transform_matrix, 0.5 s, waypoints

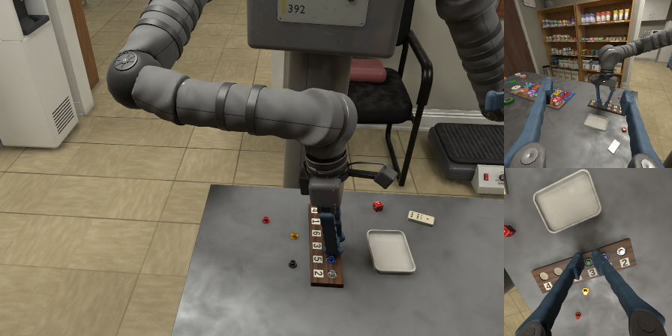R 444 79 25, 1 17 -99, 100 -4 0, 15. L 367 337 273, 52 -85 -7, -84 -50 -20, 124. Camera 1020 59 600, -79 -18 -59, -22 98 -1
right matrix: 0.040 0.999 0.005 0.444 0.985 -0.040 0.169 0.079 0.169 -0.002 -0.986 0.025; gripper: 0.015
left matrix: -0.133 -0.841 0.525 0.367 -0.162 -0.504 -0.848 0.337 0.978 -0.198 -0.070 0.273; gripper: 0.124

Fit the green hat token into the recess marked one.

right matrix: 0.039 0.999 0.005 0.444 0.985 -0.040 0.169 0.079 0.169 -0.002 -0.986 0.030; gripper: 0.007
